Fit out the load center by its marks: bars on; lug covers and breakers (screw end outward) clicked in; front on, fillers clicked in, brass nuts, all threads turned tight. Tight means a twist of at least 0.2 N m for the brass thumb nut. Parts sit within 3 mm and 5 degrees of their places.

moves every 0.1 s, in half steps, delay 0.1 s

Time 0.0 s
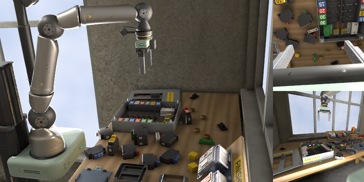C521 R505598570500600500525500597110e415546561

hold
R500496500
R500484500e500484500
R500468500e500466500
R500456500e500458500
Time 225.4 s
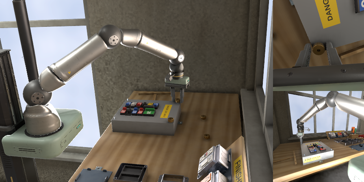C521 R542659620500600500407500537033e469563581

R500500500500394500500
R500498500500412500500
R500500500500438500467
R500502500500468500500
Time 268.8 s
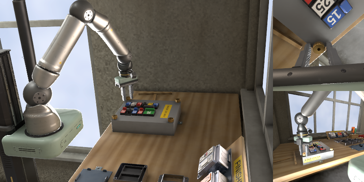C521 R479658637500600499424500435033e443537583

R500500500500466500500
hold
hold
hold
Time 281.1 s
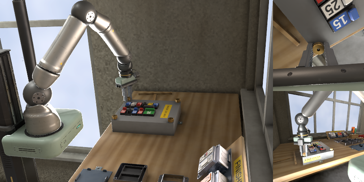C521 R479659637500600500426500433023e445537581

R500500502500610500500e470492531
R500500502500612500500
R500500502500612500500
R500500502500612500500
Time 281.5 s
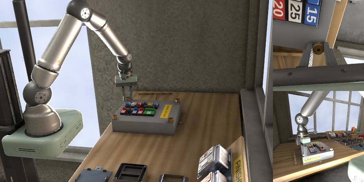C521 R479659637500600500400500498023e439536587

R500502502500612500500
R500502502500612500500
R500502502500612500500
R502502502500612500500
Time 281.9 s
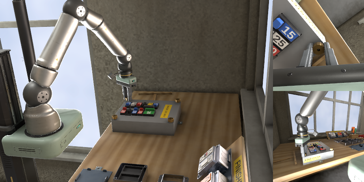C521 R479659637500600500433500574023e434535593

R502502502500612500500
R502502502500612500500
R502502502500612500500
R502502502500612500500
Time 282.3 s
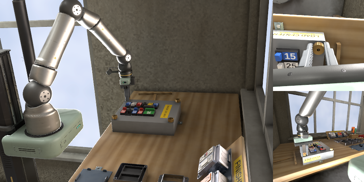C521 R479659637500600500521500598023e429535598

R502502502500612500500
R502502502500612500500e471508535
R502502500500612500500
R502502500500608500500
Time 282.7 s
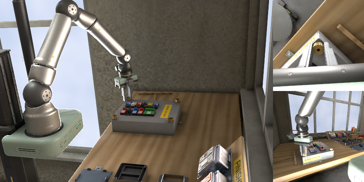C521 R479659637500600500587500549023e424536604

R502502500500590500500
R502502500500566498500
R500502500500538498500
hold
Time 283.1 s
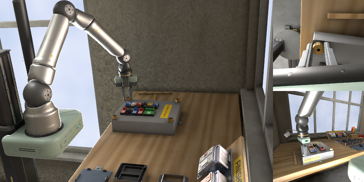C521 R479659637501600500600500494024e419538609

hold
R500502500500504500512
hold
hold
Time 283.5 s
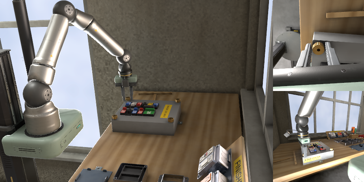C521 R479659637501600500600500491036e419538610

hold
R502494500
R505472493502500500500
R508446482506498499540
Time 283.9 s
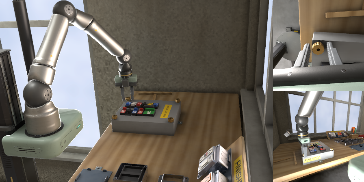C521 R479658637501600500600499490036e419538610

R523428456514498499540
R540420430522498499540
R547420416526500498534
R547420414528500498500
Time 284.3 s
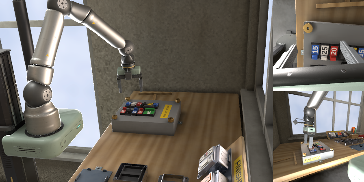C521 R485642625502599513600499491108e418529595

R549422414528500498500
R550422411528500498500
R550422411528500498500
R549426416528500498500
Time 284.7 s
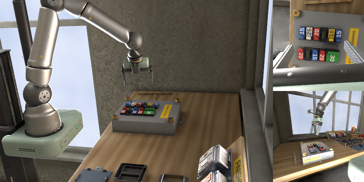C521 R496624606504594535600499491110e417523576

R542438429524500499500
R529454447516500500500
R516476470508500500500
hold
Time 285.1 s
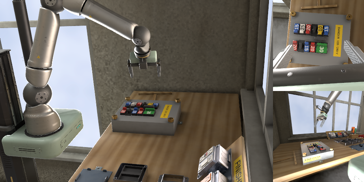C521 R504612591504587549600500491110e420522569

hold
hold
hold
hold
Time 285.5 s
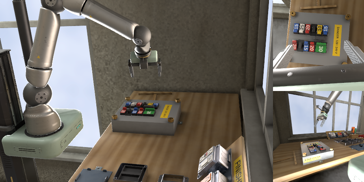C521 R504612591504587550600500491110e420522568

hold
hold
hold
hold
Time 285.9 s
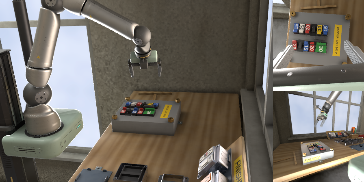C521 R504612591504587550600500491110e420522568

hold
hold
hold
hold
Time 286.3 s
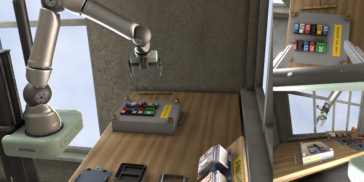C521 R504612591504587550600500491110e420522568

done
